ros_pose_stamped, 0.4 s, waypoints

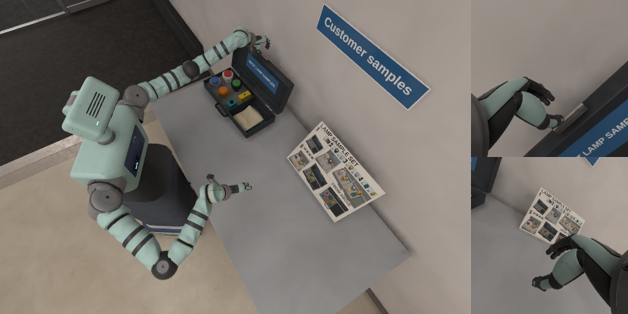R 533 -94 201, 13 24 -96, 96 21 19, 50, tips 13 8 104, 18 70 105, 3 70 105. L 635 654 330, 26 20 -95, -76 -57 -32, 31, tips 13 -18 104, 18 -61 105, 4 -61 105. Base. Camera 542 -421 1207, -3 43 -90, 100 4 -2
right_pose: {position: {x: 0.5332, y: -0.0939, z: 0.2005}, orientation: {x: -0.613, y: -0.778, z: -0.137, w: 0.022}}
right_gripper: {position: 0.0497}
right_thumb: {thumb_x: 0.0126, thumb_y: 0.0081, thumb_z: 0.1045}
right_index: {index_x: 0.0182, index_y: 0.0705, index_z: 0.1051}
right_middle: {middle_x: 0.0033, middle_y: 0.0704, middle_z: 0.1051}
left_pose: {position: {x: 0.6348, y: 0.6545, z: 0.3298}, orientation: {x: -0.883, y: 0.441, z: -0.072, w: 0.147}}
left_gripper: {position: 0.0310}
left_thumb: {thumb_x: 0.0128, thumb_y: -0.0175, thumb_z: 0.1044}
left_index: {index_x: 0.0176, index_y: -0.0611, index_z: 0.1054}
left_middle: {middle_x: 0.0035, middle_y: -0.0612, middle_z: 0.1052}
base: {forward: 0.0000, left: 0.0000, turn_left: 0.000}

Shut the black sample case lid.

right_pose: {position: {x: 0.5333, y: -0.0938, z: 0.2005}, orientation: {x: -0.613, y: -0.778, z: -0.138, w: 0.022}}
right_gripper: {position: 0.0498}
right_thumb: {thumb_x: 0.0131, thumb_y: 0.0087, thumb_z: 0.1044}
right_index: {index_x: 0.0182, index_y: 0.0699, index_z: 0.1051}
right_middle: {middle_x: 0.0034, middle_y: 0.0698, middle_z: 0.1052}
left_pose: {position: {x: 0.6318, y: 0.6517, z: 0.3213}, orientation: {x: -0.884, y: 0.441, z: -0.069, w: 0.140}}
left_gripper: {position: 0.0309}
left_thumb: {thumb_x: 0.0128, thumb_y: -0.0165, thumb_z: 0.1044}
left_index: {index_x: 0.0176, index_y: -0.0621, index_z: 0.1054}
left_middle: {middle_x: 0.0035, middle_y: -0.0622, middle_z: 0.1052}
